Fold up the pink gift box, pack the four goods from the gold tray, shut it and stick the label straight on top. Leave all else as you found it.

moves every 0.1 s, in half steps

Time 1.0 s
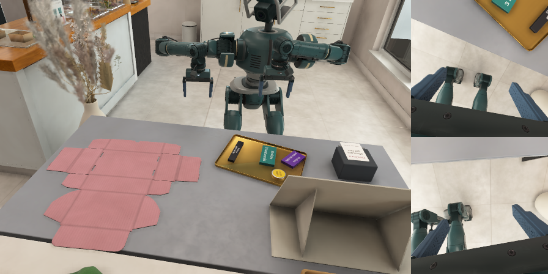C535 R496656563500600500400500498110e450616621 L578638531500600500400500498110e647598557

hold
R500496500 L500496500
R500486500e500486500 L500486500e500486500
R500474500e500472500 L500474500e500472500
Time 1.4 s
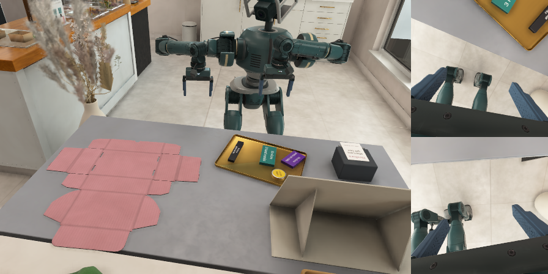C535 R496654563500600500400500498110e450615620 L578636531500600500400500498110e647597557

R500464500e500462500 L500462500e500462500
R500454500e500458500 L500454500e500458500
R500448500e501456498 L500448500e499454502
R500452500e501458498 L500452500e499456502
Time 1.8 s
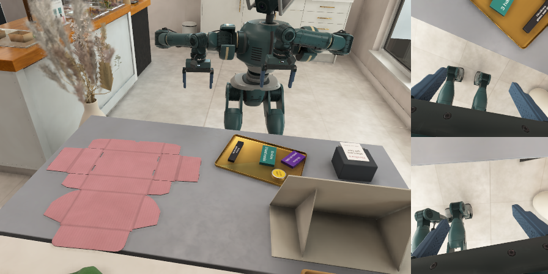C535 R496643563500600500400500498110e450606620 L578625531500600499400500498110e647588557

R500462500e500462500 L500462500e500462500
R500464500e500462500 L500464500e500464500
R500464500e500464500 L500466500e500464500
R500466500e500466500 L500466500e500464500
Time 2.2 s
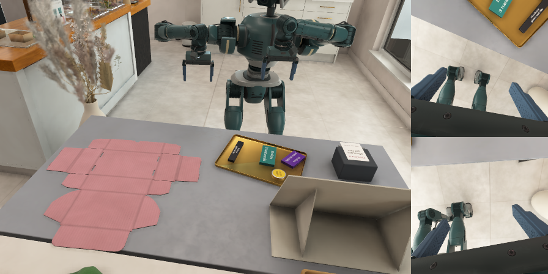C535 R496635563500600500400500498110e450597620 L578617531500600500400500498110e647579557

R500466500e500464500 L500464500e500464500
R500462500e500462500 L500462500e500464500
R500462500e500462500 L500462500e500464500
R500464500e500464500 L500466500e500464500
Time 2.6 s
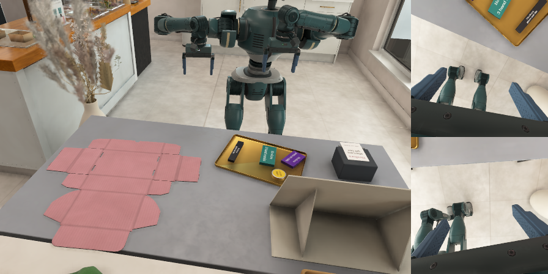C535 R496627563500600500400500498110e450589620 L578609531500600500400500498110e647571557

R500466500e500466500 L500468500e501464498
R500464500e500462500 L500464500e501462498
R500464500e499458502 L500462500e501460498
R500470500e500460503 L500470500e501464498
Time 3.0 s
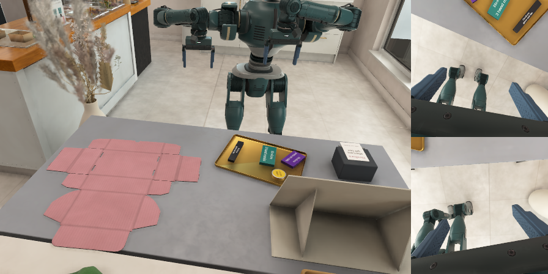C535 R496619563500600500400500498110e450580620 L578601531500600500400500498110e647562557

R500484500e499476502 L500484500e500476500
Le500494500
hold
hold
hold
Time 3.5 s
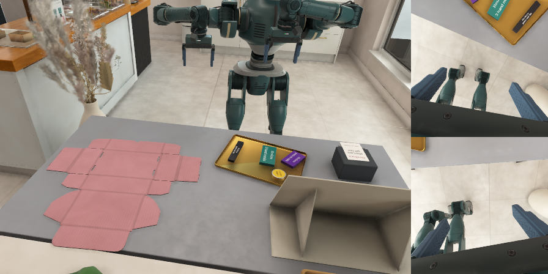C535 R496618563500600500400500498110e450577621 L578600531500600500400500498110e647560557

hold
B502498499
B504495498
B505491498
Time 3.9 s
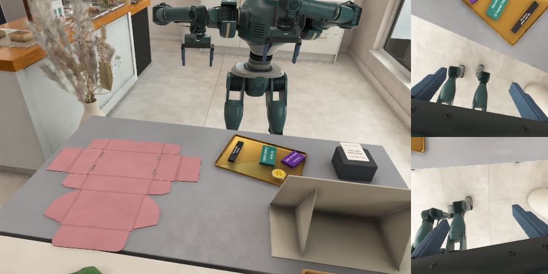C535 R494618562500600500400500498110e449577620 L576600530500600500400500499110e646560556

B507489497
B509486496
B511484495
B513481494
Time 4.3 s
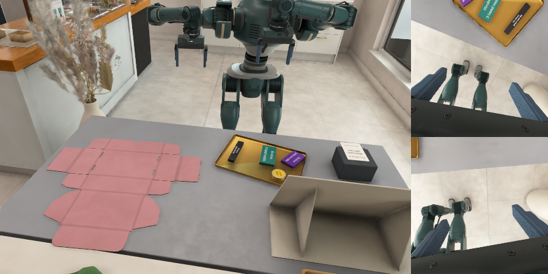C535 R487618559500600500400500500110e443577618 L568600526500600500400500500110e639560551

B514479493
B516476493
B517474492
B519472492
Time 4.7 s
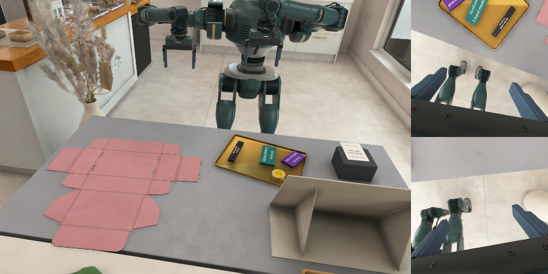C535 R474618554500600500400500502110e432577614 L554600519500600500400500502110e627560543

B520471491
B521468490
B522467490
B523465490
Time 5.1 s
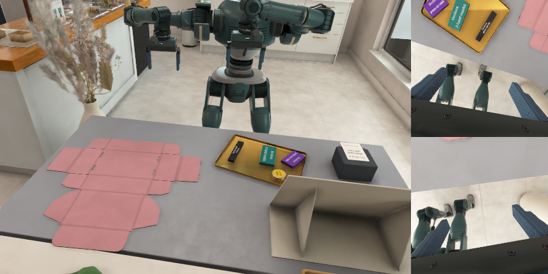C535 R457618548500600500400500505110e417577609 L536600510500600500400500505110e610560532

B524465489
B525463488
B525462488
B525461489
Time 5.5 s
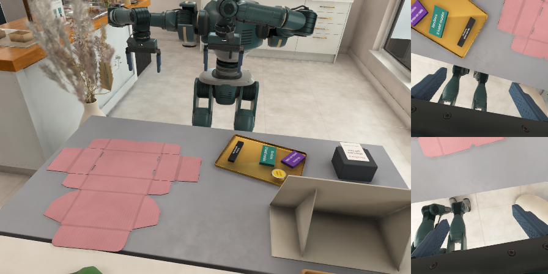C535 R437618541500600500400500509110e400577604 L515600501500600500400500509110e589560521

B526462489
B526461488
B526461488
B526461488
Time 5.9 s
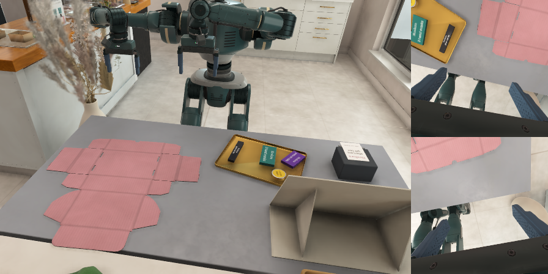C535 R416618535500600500401500512110e381577599 L493600492500600500401500513110e568560509

B526461488
B525462488
B524463489
B524464489
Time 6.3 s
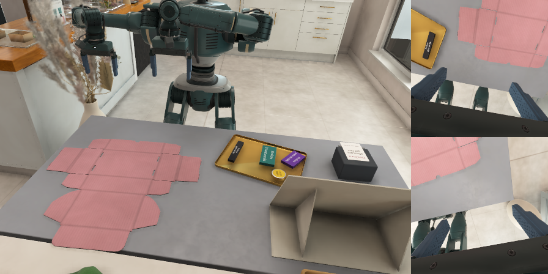C535 R396618530500600500401500516110e363577595 L470600484500600500401500516110e546560498

B523465489
B522467490
B521469491
B520470491
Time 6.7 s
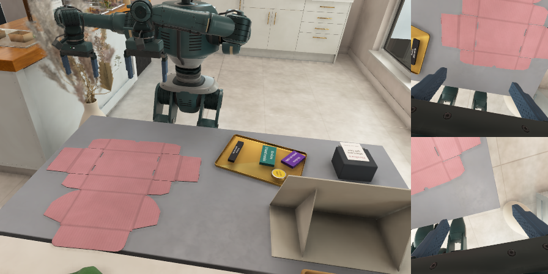C535 R378618526500600500402500519110e347577592 L451600478500600500402500519110e527560489

B519471491
B518474492
B516476493
B515478493
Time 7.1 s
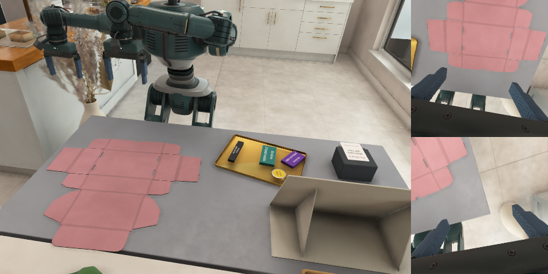C535 R364618523500600500402500521110e334577590 L436600473500600500402500522110e511560483

B513480494
B512483495
B510486496
B508489496
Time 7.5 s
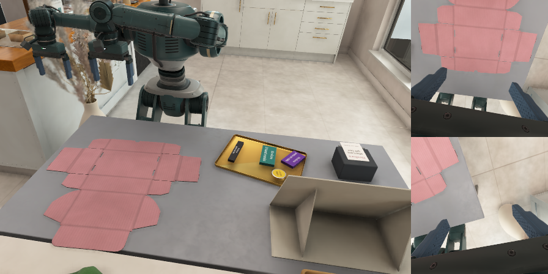C535 R354618521500600500403500523110e325577588 L426600470500600500403500523110e500560478

B505492497
B503494498
B502497499
hold
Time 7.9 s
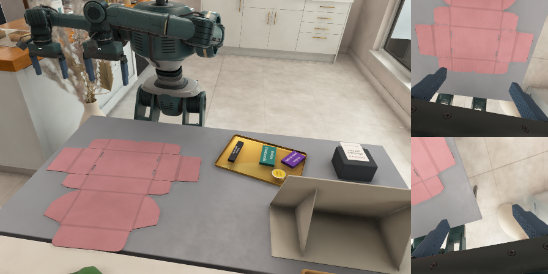C535 R352618521500600500403500523110e322577588 L423600470500600500403500524110e497560477

hold
hold
hold
hold
hold
